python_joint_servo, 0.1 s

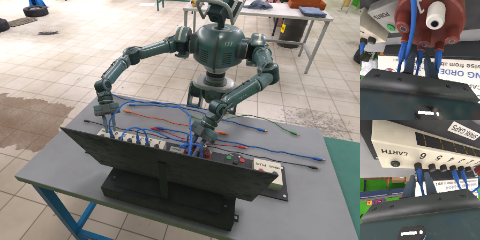R joints 81 52 -84 55 112 -49 -39, 678 -392 109, 59 36 -73, -52 86 0, 24. L joints 95 10 -111 56 88 -33 25, 712 6 117, 61 -35 -71, 50 87 0, 23. Torso joints 434. Base. Camera 1279 110 779, -73 -20 -65, -27 96 1
right.servo_j([1.414, 0.905, -1.468, 0.954, 1.957, -0.855, -0.684])
right.gripper.move(0.024)
left.servo_j([1.653, 0.179, -1.937, 0.983, 1.532, -0.581, 0.428])
left.gripper.move(0.023)
torso.move(0.434)
base.move(0.000, 0.000, 0.000)

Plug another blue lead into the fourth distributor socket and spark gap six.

right.servo_j([1.442, 0.981, -1.464, 1.045, 1.938, -0.883, -0.646])
left.servo_j([1.680, 0.208, -1.944, 1.045, 1.510, -0.588, 0.472])
left.gripper.move(0.024)
